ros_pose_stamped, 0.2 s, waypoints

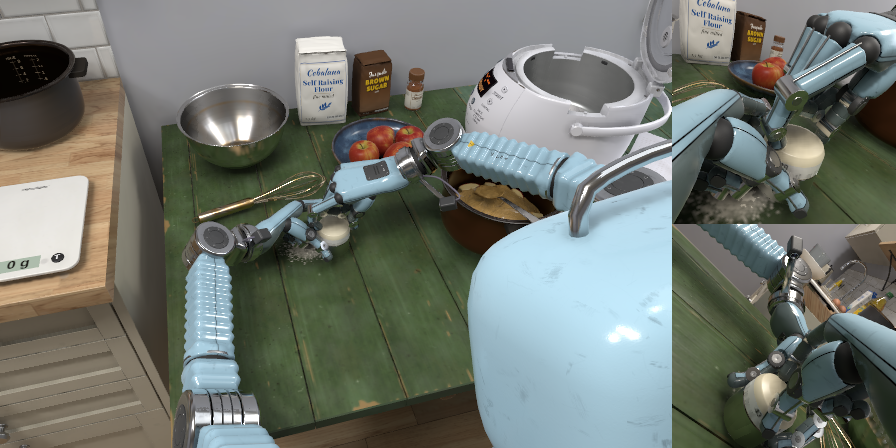R 672 31 67, 14 15 -98, 3 99 16, 24, tips 17 54 128, 16 121 127, 7 68 80, -9 62 67, -20 61 59. L 674 42 25, -40 -69 -60, -87 50 -1, 62, tips 16 -52 128, 26 -130 128, 7 -130 127, -9 -62 60, -22 -62 52. Camera 36 202 735, 68 -18 -71, -25 -97 1
right_pose: {position: {x: 0.6718, y: 0.0308, z: 0.0670}, orientation: {x: 0.023, y: 0.994, z: 0.078, w: 0.070}}
right_gripper: {position: 0.0237}
right_thumb: {thumb_x: 0.0167, thumb_y: 0.0544, thumb_z: 0.1278}
right_index: {index_x: 0.0160, index_y: 0.1210, index_z: 0.1270}
right_middle: {middle_x: 0.0066, middle_y: 0.0682, middle_z: 0.0802}
right_ring: {ring_x: -0.0091, ring_y: 0.0618, ring_z: 0.0671}
right_little: {little_x: -0.0204, little_y: 0.0605, little_z: 0.0586}
left_pose: {position: {x: 0.6735, y: 0.0417, z: 0.0255}, orientation: {x: 0.446, y: -0.776, z: 0.226, w: 0.385}}
left_gripper: {position: 0.0619}
left_thumb: {thumb_x: 0.0160, thumb_y: -0.0519, thumb_z: 0.1284}
left_index: {index_x: 0.0256, index_y: -0.1301, index_z: 0.1277}
left_middle: {middle_x: 0.0070, middle_y: -0.1304, middle_z: 0.1273}
left_ring: {ring_x: -0.0092, ring_y: -0.0623, ring_z: 0.0596}
left_little: {little_x: -0.0218, little_y: -0.0623, little_z: 0.0522}

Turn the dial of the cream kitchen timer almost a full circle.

right_pose: {position: {x: 0.6726, y: 0.0296, z: 0.0664}, orientation: {x: 0.147, y: 0.986, z: 0.072, w: 0.044}}
right_gripper: {position: 0.0079}
right_thumb: {thumb_x: 0.0158, thumb_y: 0.0576, thumb_z: 0.1278}
right_index: {index_x: 0.0170, index_y: 0.1150, index_z: 0.1270}
right_middle: {middle_x: 0.0076, middle_y: 0.0673, middle_z: 0.0767}
right_ring: {ring_x: -0.0101, ring_y: 0.0628, ring_z: 0.0641}
right_little: {little_x: -0.0204, little_y: 0.0605, little_z: 0.0563}
left_pose: {position: {x: 0.6736, y: 0.0418, z: 0.0251}, orientation: {x: 0.447, y: -0.776, z: 0.224, w: 0.385}}
left_gripper: {position: 0.0472}
left_thumb: {thumb_x: 0.0164, thumb_y: -0.0612, thumb_z: 0.1283}
left_index: {index_x: 0.0246, index_y: -0.1202, index_z: 0.1277}
left_middle: {middle_x: 0.0069, middle_y: -0.1196, middle_z: 0.1265}
left_ring: {ring_x: -0.0102, ring_y: -0.0642, ring_z: 0.0578}
left_little: {little_x: -0.0207, little_y: -0.0622, little_z: 0.0504}
